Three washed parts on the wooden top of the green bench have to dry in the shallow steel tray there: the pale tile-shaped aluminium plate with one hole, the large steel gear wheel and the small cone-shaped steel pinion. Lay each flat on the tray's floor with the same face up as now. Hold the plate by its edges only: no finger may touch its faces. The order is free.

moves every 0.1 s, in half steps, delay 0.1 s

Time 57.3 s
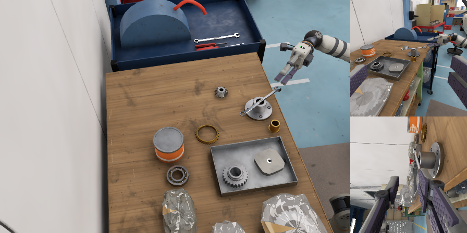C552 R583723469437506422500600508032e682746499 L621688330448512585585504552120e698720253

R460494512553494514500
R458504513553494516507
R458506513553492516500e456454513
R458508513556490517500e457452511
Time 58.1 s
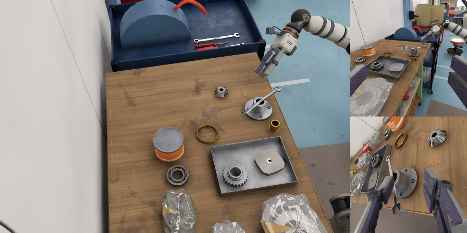C552 R567723473442550435475565572048e662725506 L621688330448512585585504552120e698720253

R460506504552480512500
R461504501554476509506
R461504499551476506500
R462504497551474506500
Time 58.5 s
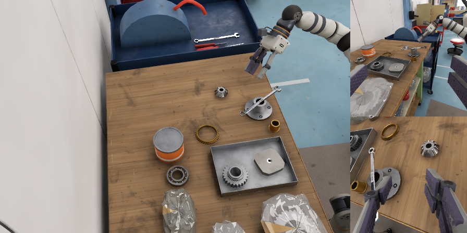C552 R559724474448567448459534585054e650718505 L621688330448512585585504552120e698720253

R462504495550472504500
R463504493550470504506
R463504491549468500500
R463502491547468499500
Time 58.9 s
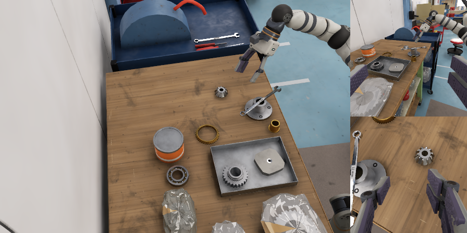C552 R551725472455581464441503580060e638710500 L621688330448512585585504552120e698720253

R462502489547466497500
R464502486546464495506
R466502486544464493500
R465500484543464491500
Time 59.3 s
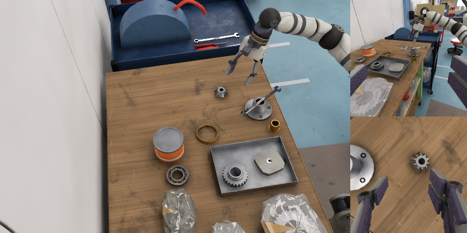C552 R543725470465592481422483560066e625702492 L621688330448512585585504552120e698720253

R465500484543464491500
R465500484542464494504
R472500488534470496500
R480500493526480498500
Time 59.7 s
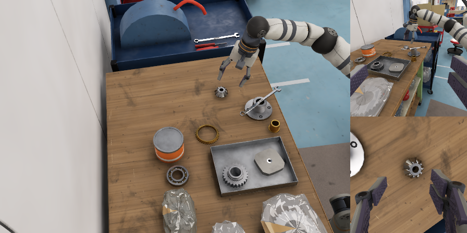C552 R536725467473596500409474532070e614695480 L621688330448512585585504552120e698720253

R489500497515490500500
R496500499506496500500
hold
hold
